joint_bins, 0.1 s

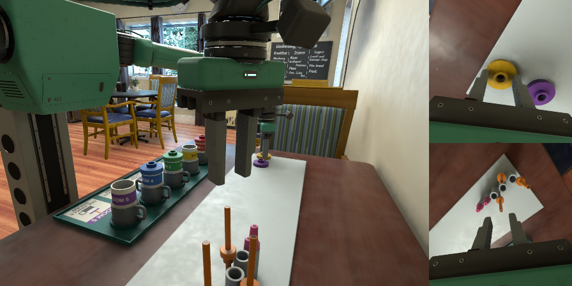R joints 95 39 -95 74 -85 89 -113, 711 -288 217, 0 1 -100, -53 -85 -1, 29. L joints 80 51 -99 85 85 -72 -123, 638 363 29, 0 0 -100, 38 -93 0, 41. Torso joints 603. Base. Camera 791 -539 326, -36 89 -28, 93 38 2

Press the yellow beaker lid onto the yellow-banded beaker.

128 128 128 128 128 128 128 67 128 128 128 128 128 128 128 37 128 128 128 128
